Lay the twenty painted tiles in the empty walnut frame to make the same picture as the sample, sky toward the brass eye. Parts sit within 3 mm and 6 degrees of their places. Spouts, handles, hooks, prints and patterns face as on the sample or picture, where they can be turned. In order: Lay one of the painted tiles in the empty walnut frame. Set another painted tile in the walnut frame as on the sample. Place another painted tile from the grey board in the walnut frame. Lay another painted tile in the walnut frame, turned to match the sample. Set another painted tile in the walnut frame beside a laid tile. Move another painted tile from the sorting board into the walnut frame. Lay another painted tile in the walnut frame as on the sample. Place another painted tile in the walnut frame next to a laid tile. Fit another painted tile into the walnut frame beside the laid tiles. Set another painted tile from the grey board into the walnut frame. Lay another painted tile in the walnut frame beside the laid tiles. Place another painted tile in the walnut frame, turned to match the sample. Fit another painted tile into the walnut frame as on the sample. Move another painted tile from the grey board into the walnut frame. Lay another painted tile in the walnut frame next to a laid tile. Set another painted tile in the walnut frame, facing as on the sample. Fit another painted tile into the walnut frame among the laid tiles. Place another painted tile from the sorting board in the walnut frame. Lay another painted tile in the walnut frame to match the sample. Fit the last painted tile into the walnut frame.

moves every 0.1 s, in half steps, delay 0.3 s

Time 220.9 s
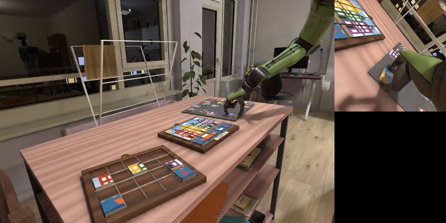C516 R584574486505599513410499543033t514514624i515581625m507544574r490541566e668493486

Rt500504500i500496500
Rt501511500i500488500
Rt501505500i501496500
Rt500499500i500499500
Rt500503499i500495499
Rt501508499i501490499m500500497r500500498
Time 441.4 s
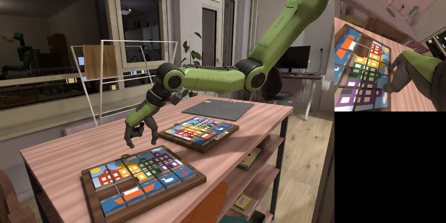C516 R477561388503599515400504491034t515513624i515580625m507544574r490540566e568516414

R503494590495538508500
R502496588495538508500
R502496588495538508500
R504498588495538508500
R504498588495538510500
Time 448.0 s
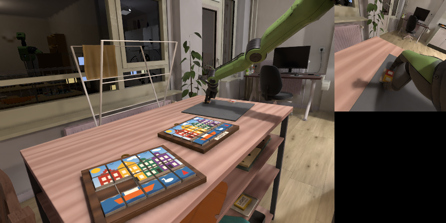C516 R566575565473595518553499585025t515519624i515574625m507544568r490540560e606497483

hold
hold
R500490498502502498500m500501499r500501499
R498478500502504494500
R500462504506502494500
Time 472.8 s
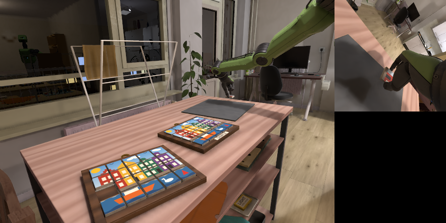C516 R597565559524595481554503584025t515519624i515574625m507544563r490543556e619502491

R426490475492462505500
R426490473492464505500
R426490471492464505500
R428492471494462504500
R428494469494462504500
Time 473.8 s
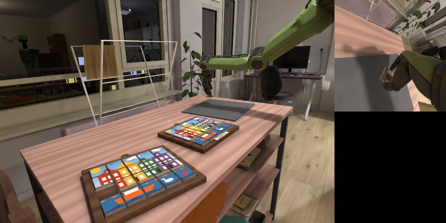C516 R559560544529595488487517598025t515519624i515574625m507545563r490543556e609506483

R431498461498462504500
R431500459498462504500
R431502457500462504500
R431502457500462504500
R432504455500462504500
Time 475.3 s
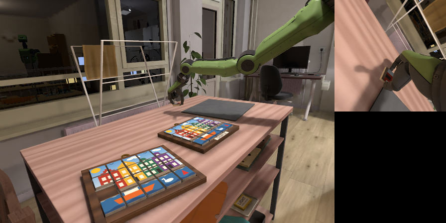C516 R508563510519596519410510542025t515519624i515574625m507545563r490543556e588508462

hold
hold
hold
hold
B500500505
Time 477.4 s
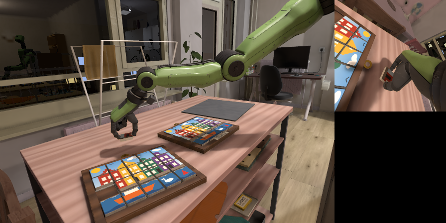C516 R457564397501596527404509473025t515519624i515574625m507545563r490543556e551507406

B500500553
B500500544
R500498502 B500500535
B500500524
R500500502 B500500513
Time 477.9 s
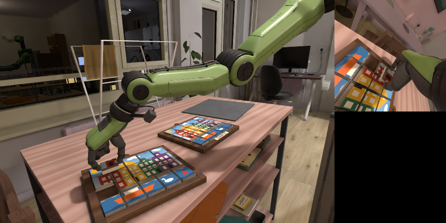C516 R458564355495596527412509453025t515519624i515574625m507545563r490543556e547507384

R498500502
hold
R500498500
hold
hold
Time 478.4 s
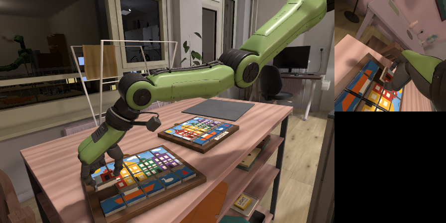C516 R459564346494596527414509449025t515519624i515574625m507545563r490543556e547507379

hold
R500502498
R500504498500498500500
R502512496502496500500
R502518496
R502524496500498500500
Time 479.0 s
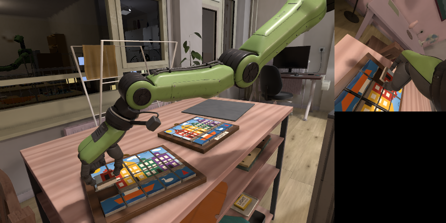C516 R459564346494596527414509449025t515519624i515574625m507545563r490543556e547507379

R502524498
R500518500
R500510500
hold
R500502498
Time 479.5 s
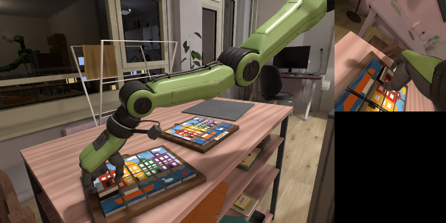C516 R459570346493596527416509447025t515519624i515574625m507545563r490543556e546506378

hold
R500500500500500500500
R502500500
hold
Rt500509499i501491499
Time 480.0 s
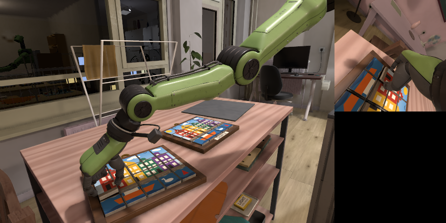C516 R459571345493596527416509447025t515519624i515574625m507545563r490543556e546505377

R500500500t500503500i500497500
Rt500499500i500501500
Rt500498500i500502500
Rt500497500i500503500
Rt500496500i500504500
Rm500499505r500498504
Rm500498507r500497506
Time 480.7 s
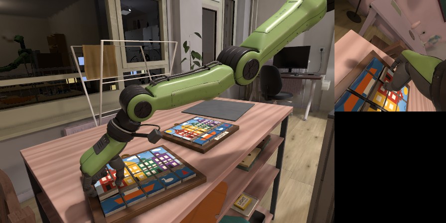C516 R459571345493596527416509447028t515517624i514576626m507545563r490543556e546505377

Rm500498507r500498507
Rm500500506r500500506
Rm500501504r500500504
Rm500501503
Rr500500501
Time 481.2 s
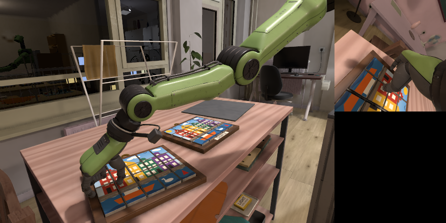C516 R459571345493596527416509447033t515514624i514580626m507543571r490540564e546505377

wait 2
R500492500
R500482500
R500466500502502500500
R500450500
R500430498502502498500
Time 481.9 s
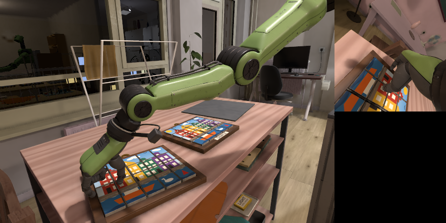C516 R459570345493596527416509447033t515514624i514580626m507544574r490540566e546506378

R500416500504502498500
R500402500502504498500
R500402500502504498500
R500424500
R500452500
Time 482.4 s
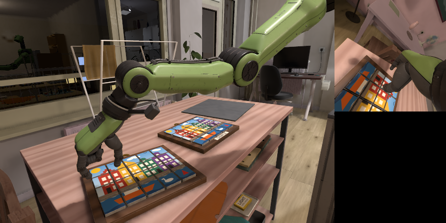C516 R459550345495596529415511449033t515514624i514580626m507544574r490540566e546505379

R500476500
hold
hold
hold
hold
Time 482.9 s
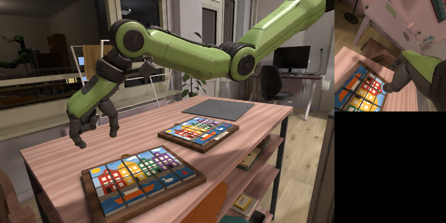C516 R459538345496595529414512450033t515514624i514580626m507544574r490540566e544503379

hold
hold
hold
hold
hold
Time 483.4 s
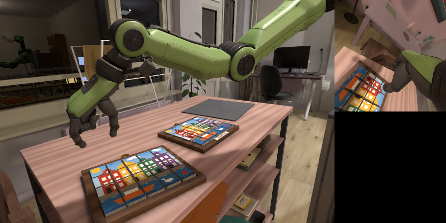C516 R459538345496595530414512450033t515514624i514580626m507544574r490540566e544503379

hold
hold
hold
hold
hold
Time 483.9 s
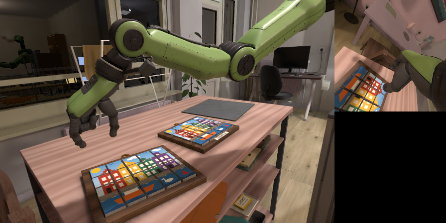C516 R459538345496595530414512450033t515514624i514580626m507544574r490540566e544503379

done
